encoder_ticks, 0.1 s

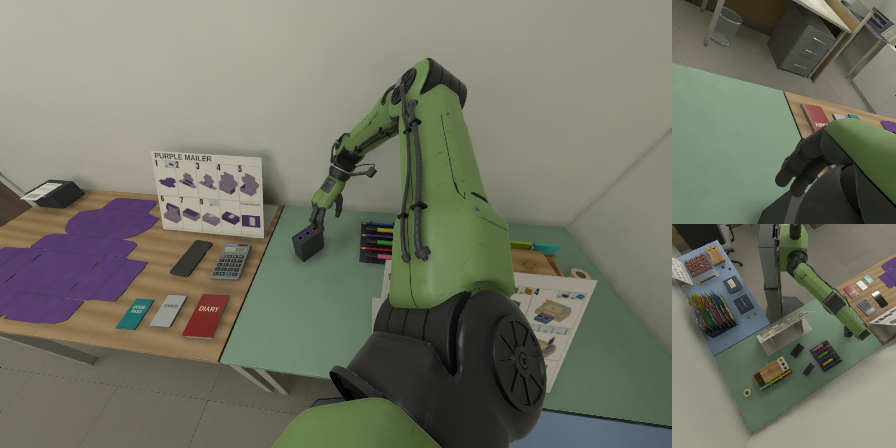R joints -54 126 75 62 52, 449 -422 171, 1 -1 -100, 7 100 -1, 59, tips 15 10 124, 24 84 125, 6 84 125, -10 40 66. Torso joints 691. Base. Head -49 46. Camera 103 -61 667, 46 -52 -72, -75 -66 0
1433,3486,2903,2754,2639,59,15,10,124,24,84,125,6,84,125,-10,40,66,691,0,0,2048,1493,2570

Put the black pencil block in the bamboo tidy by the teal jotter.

1440,3484,2910,2739,2654,63,15,6,124,24,87,125,6,87,125,-10,40,66,691,0,0,2048,1493,2570
